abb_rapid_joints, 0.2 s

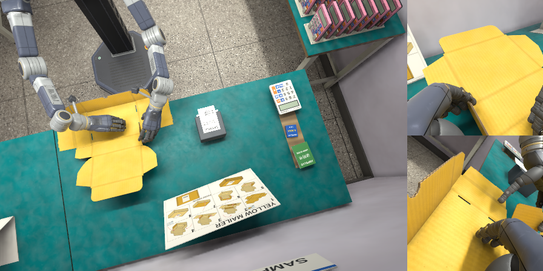R joints 5 67 -42 36 74 -80 -69, 624 -19 795, 1 4 -100, 7 100 4, 96, tips 15 -12 123, 21 106 124, 5 106 126, -13 107 122, -28 104 102. L joints 16 53 -19 55 53 -65 -10, 692 127 838, 3 -52 -85, -96 23 -18, 91, tips 15 5 124, 21 -99 125, 3 -102 125, -12 -100 121, -27 -99 105. Torso joints 466. Base. Camera 1005 338 1937, -19 4 -98, 25 97 0
T_ROB_R: MoveAbsJ [4.7,67.2,-41.8,35.9,74.4,-79.7,-69.3], vmax, fine, tool0;
T_ROB_R: g_MoveTo 96.0;
T_ROB_R: Set_thumb [15.2,-12.4,123.0];
T_ROB_R: Set_index [21.0,106.2,124.0];
T_ROB_R: Set_middle [4.5,105.9,125.9];
T_ROB_R: Set_ring [-12.5,106.7,121.6];
T_ROB_R: Set_little [-28.1,104.4,102.2];
T_ROB_L: MoveAbsJ [16.0,52.6,-18.7,55.0,53.5,-65.0,-9.6], vmax, fine, tool0;
T_ROB_L: g_MoveTo 91.0;
T_ROB_L: Set_thumb [14.9,5.5,124.2];
T_ROB_L: Set_index [21.4,-99.3,125.3];
T_ROB_L: Set_middle [3.2,-101.8,125.2];
T_ROB_L: Set_ring [-12.3,-99.6,121.5];
T_ROB_L: Set_little [-27.5,-98.6,105.4];
Set_torso [465.8];
Set_base [0.0,0.0,0.0];

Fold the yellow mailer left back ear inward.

T_ROB_R: MoveAbsJ [3.9,67.2,-42.5,34.1,73.5,-79.2,-69.1], vmax, fine, tool0;
T_ROB_R: Set_thumb [15.2,-9.8,123.8];
T_ROB_R: Set_index [21.0,105.7,124.2];
T_ROB_R: Set_middle [0.8,110.3,125.8];
T_ROB_R: Set_ring [-12.6,106.7,121.6];
T_ROB_L: MoveAbsJ [18.4,48.0,-19.3,62.9,54.5,-65.8,-16.4], vmax, fine, tool0;
T_ROB_L: g_MoveTo 76.0;
T_ROB_L: Set_thumb [15.1,6.3,124.1];
T_ROB_L: Set_index [21.0,-92.0,126.7];
T_ROB_L: Set_middle [4.4,-96.0,125.9];
T_ROB_L: Set_little [-27.9,-99.9,104.6];
Set_torso [464.9];
Set_base [0.0,0.1,0.0];
